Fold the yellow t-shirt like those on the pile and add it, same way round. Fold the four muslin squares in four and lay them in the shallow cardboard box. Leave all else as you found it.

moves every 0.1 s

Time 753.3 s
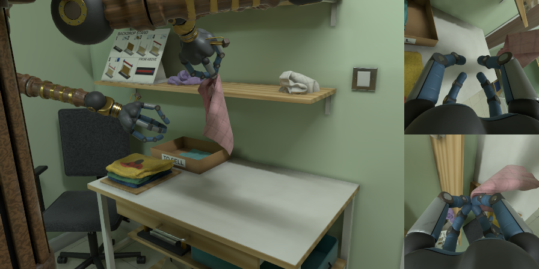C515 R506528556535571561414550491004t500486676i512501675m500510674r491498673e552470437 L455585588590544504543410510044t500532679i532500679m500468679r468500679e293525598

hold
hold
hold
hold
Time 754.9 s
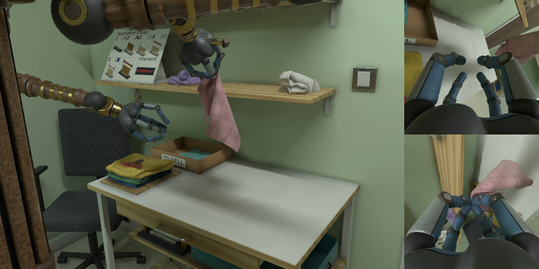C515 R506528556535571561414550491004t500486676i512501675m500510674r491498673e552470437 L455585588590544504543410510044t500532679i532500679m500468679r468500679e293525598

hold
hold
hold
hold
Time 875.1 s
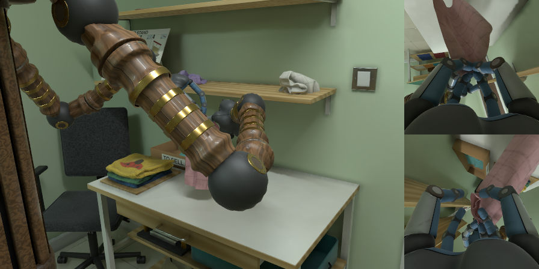C515 R514576560472541587404483477055t500463679i537500679m500537679r463500679e513560397 L495566562568572489488526596004t500513674i511504673m497489673r487502675e357566582

hold
hold
hold
hold
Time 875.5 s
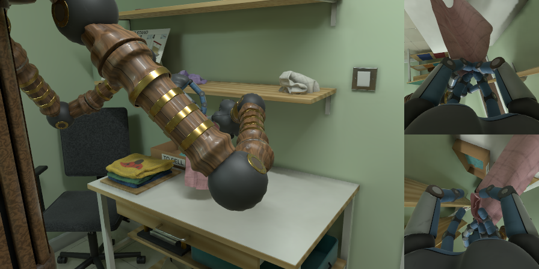C515 R514576560472541587404483478055t500463679i537500679m500537679r463500679e513560397 L495566562568572489488526596004t500513674i511504673m497489673r487502675e357566582

hold
R499500499
R499501498
R500502498
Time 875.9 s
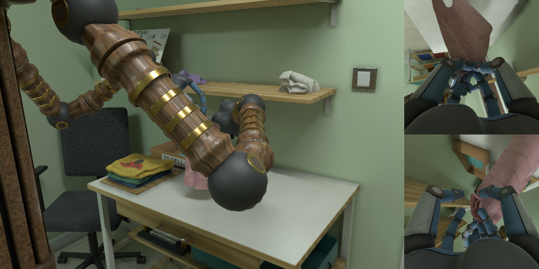C515 R514577560472541587404483478055t500463679i537500679m500537679r463500679e512560397 L495566562568572489488526596004t500513674i511504673m497489673r487502675e357566582

R500502498
R499502497
R499503497
R500502498
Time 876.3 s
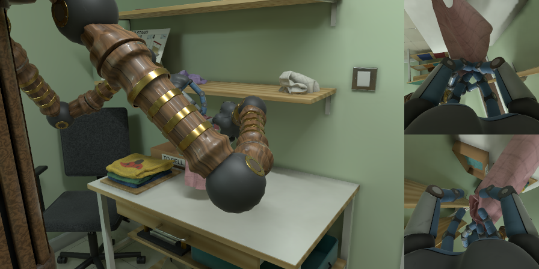C515 R514578559472541587404483478055t500463679i537500679m500537679r463500679e511560396 L495566562568572489488526596004t500513674i511504673m497489673r487502675e357566582

R500502498
hold
R498500499
hold
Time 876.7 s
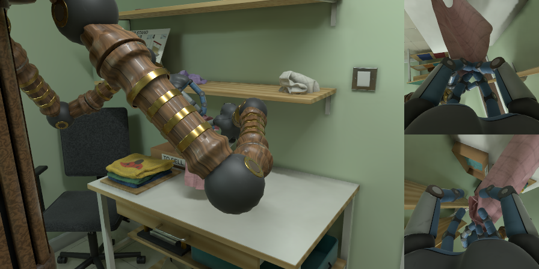C515 R515579558472541587404483478055t500463679i537500679m500537679r463500679e511561395 L495566562568572489488526596004t500513674i511504673m497489673r487502675e357566582

hold
hold
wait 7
R498499501501499500500
R497499503501498499500
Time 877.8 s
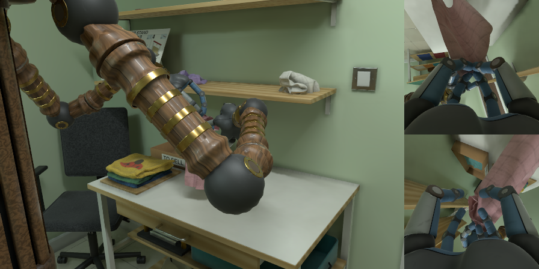C515 R514579558471540587404483476055t500463679i537500679m500537679r463500679e511561396 L495565562568572489488526596004t500513674i511504673m497489673r487502675e357566582

R495500506502497498500
R494500508503496498500
R493499508503496499500
R493499508503496499500
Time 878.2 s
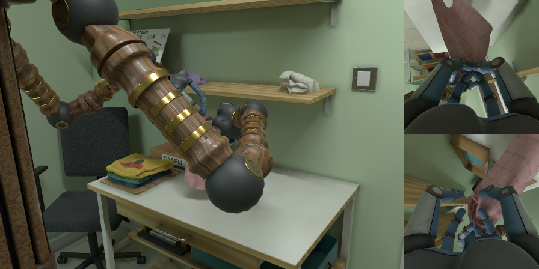C515 R512579562467537587406486470055t500463679i537500679m500537679r463500679e511562399 L495566562568572489488526596004t500513674i511504673m497489673r487502675e357566582

R494499508502496498500
R494500508502497499500t500501500i499500500m500499500
R494500508501498499500r501500500
R494500508
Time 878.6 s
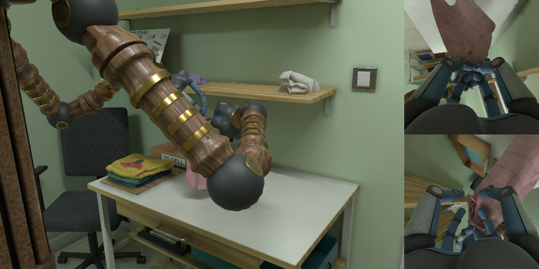C515 R510579565464536586407488466053t500464679i537500679m500537679r463500679e512563403 L495566562568572489488526596004t500513674i511504673m497489673r487502675e357566582

R494500508
R495501508i499500500r500499500
R495502508
R494502508
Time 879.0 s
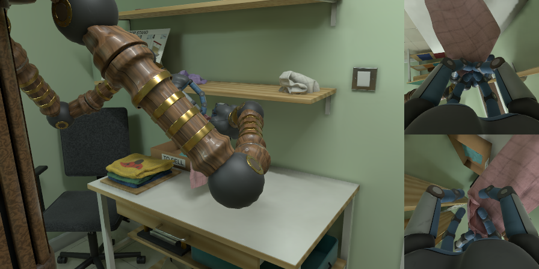C515 R508580569464536586407488466053t500464679i536500679m500536679r463500679e513564406 L495566562568572489488526596004t500513674i511504673m497489673r487502675e357566582

R495502508
R496501507
R496501504
R497501502
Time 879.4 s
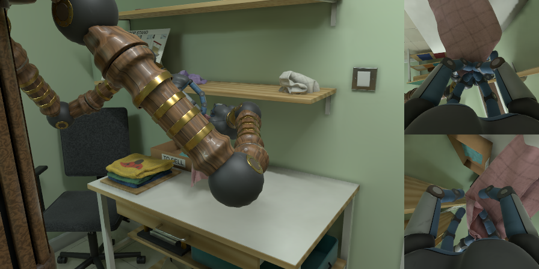C515 R507581572464536586407488466053t500464679i536500679m500536679r463500679e513564409 L495566562568572489488526596004t500513674i511504673m497489673r487502675e357566582

R498500501
hold
hold
hold
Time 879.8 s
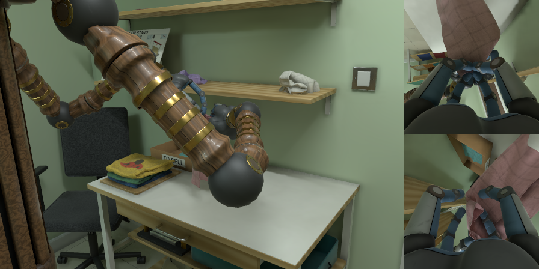C515 R507582572464536586407488466053t500464679i536500679m500536679r463500679e513565409 L495565562568572489488526596004t500513674i511504673m497489673r487502675e357566582

hold
hold
hold
hold
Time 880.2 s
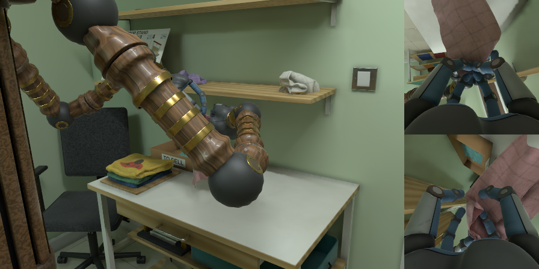C515 R507582572464536586407488466053t500464679i536500679m500536679r463500679e513565409 L495566562568572489488526596004t500513674i511504673m497489673r487502675e357566582

hold
hold
hold
hold
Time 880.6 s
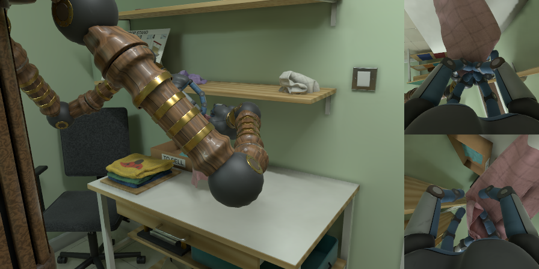C515 R507582572464536586407488466053t500464679i536500679m500536679r463500679e513565409 L495566562568572489488526596004t500513674i511504673m497489673r487502675e357566582

hold
hold
hold
R497499500e503498501
R497498500
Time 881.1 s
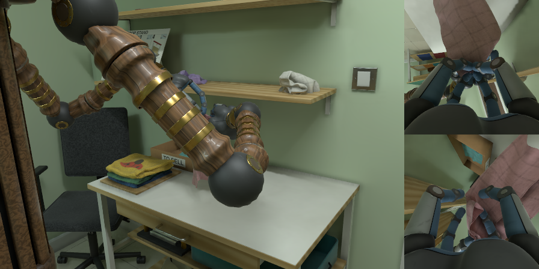C515 R506581572464536586407488466053t500464679i536500679m500536679r463500679e513564409 L495566562568572489488526596004t500513674i511504673m497489673r487502675e357566582

R496498500
hold
R497499500
hold
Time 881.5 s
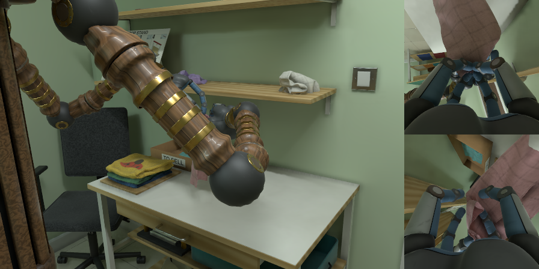C515 R506581572464536586407488466053t500464679i536500679m500536679r463500679e513564409 L495565562568572489488526596004t500513674i511504673m497489673r487502675e357566582

Rt500501500i499500500r501500500
Rt500505498i492500497m500493497r507500498
Rt500502500i498500500m500498500r501500500
Rt500502499i496500499m500496499r503500499
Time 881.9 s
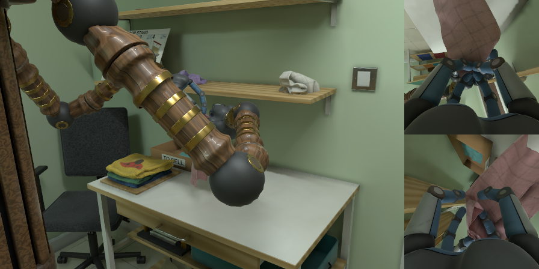C515 R506581572464536586407488466046t500467678i531500678m500533677r467500678e513564409 L495565562568572489488526596004t500513674i511504673m497489673r487502675e357566582

Rt500508497i489500496m500489496r511500496
Rt500501500i499500500m500499500r500501500
Rt500504499i494500498m500494498r506500498
Rt500496502i507500503m500506503r495500503
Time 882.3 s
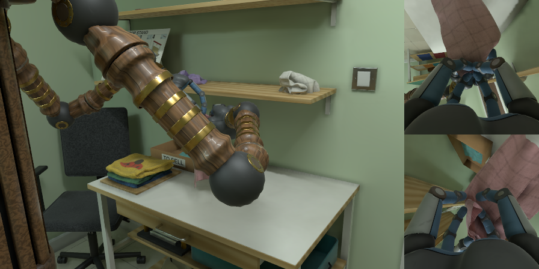C515 R506581572464536586407488466038t500470677i527500677m500528676r471500676e513564409 L495565562568572489488526596004t500513674i511504673m497489673r487502675e357566582

Ri504500502
Rt500501500i498500500m500499500r501500500
Rt500500501i500500501m500500501r500500501
Rt500502500i497500499m500497499r504500499
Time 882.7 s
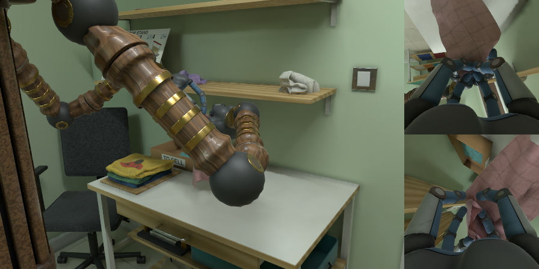C515 R506581572464536586407488466040t500470678i528500678m500529678r470500678e513564409 L495566562568572489488526596004t500513674i511504673m497489673r487502675e357566582

Rt500507497i489500495m500489495r512500495
Rt500501500i499500500m500499500r501500500
Rt500504499i494500498m500494498r505500498
Rt500497502i505500503m500505503r495500503
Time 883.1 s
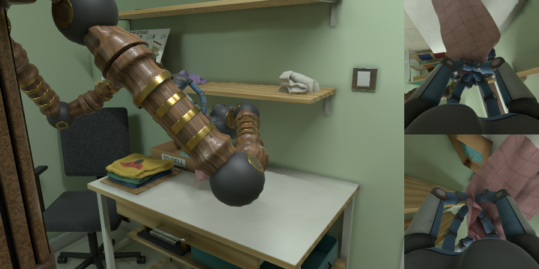C515 R506581572464536586407488466032t500473677i523500676m500525676r475500676e513564409 L495566562568572489488526596004t500513674i511504673m497489673r487502675e357566582

Rt500499500i501500501m500501501r499500501
Rt500506497i491500496m500491496r509500496
Rt500499501i501500501m500502501r499500501
Rt500504499i494500498m500495498r506500498
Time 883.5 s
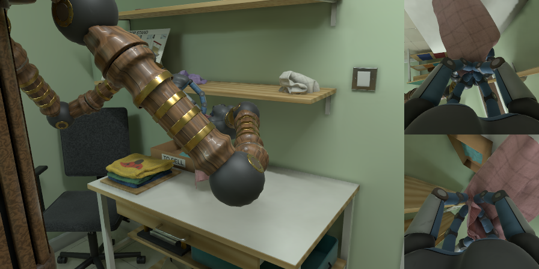C515 R506581572464536586407488466026t500475676i519500675m500521675r479500675e513564409 L495566562568572489488526596004t500513674i511504673m497489673r487502675e357566582

Rt500508497i490500495m500490495r510500495
Rr512500494
Rt500513493i483500490m500482490r518500490
Rt500511494i485500491m500485491r516500491
